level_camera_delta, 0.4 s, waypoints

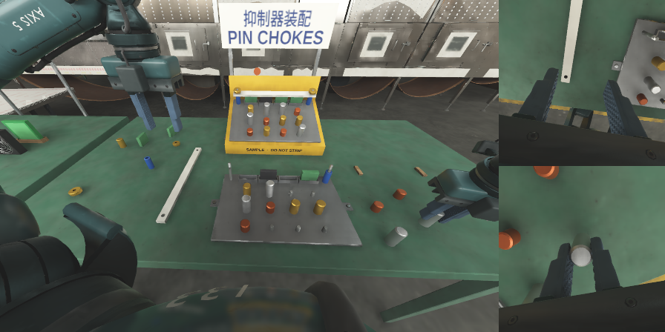R 408 318 210, 4 99 16, 96 1 -29, 21. L -182 159 328, -1 100 1, 99 1 -11, 51. Base. Head 23 40. Camera 1218, 0 64 77, 100 0 0

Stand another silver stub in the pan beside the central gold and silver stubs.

R440460519500493499479 L500500500 B500500500
